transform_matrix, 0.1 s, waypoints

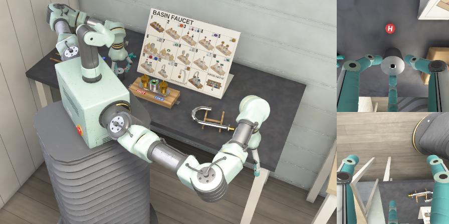R 376 -454 1108, 0 0 -100, 0 100 0, 142, tips 0 -82 147, 71 41 147, -71 41 147. L 323 429 896, 0 -1 -100, 90 -44 0, 51, tips 0 36 146, 28 -16 145, -28 -16 146. Base. Camera -341 -1050 2205, 39 59 -71, 85 -52 3
right matrix: -1.000 0.000 -0.002 0.376 0.000 1.000 -0.001 -0.454 0.002 -0.001 -1.000 1.108; gripper: 0.142; thumb: 0.000 -0.082 0.147; index: 0.071 0.041 0.147; middle: -0.071 0.041 0.147
left matrix: 0.441 0.897 0.000 0.323 0.897 -0.441 -0.007 0.429 -0.006 0.004 -1.000 0.896; gripper: 0.051; thumb: 0.000 0.036 0.146; index: 0.028 -0.016 0.145; middle: -0.028 -0.016 0.146
base: 0.000 0.000 0.000

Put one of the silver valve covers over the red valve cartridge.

right matrix: -1.000 0.000 -0.001 0.376 0.000 1.000 -0.001 -0.454 0.001 -0.001 -1.000 1.107
left matrix: 0.448 0.894 0.003 0.322 0.894 -0.448 0.002 0.429 0.003 0.002 -1.000 0.887; gripper: 0.058; thumb: 0.000 0.037 0.147; index: 0.032 -0.018 0.146; middle: -0.032 -0.018 0.147
base: 0.001 0.000 -0.001
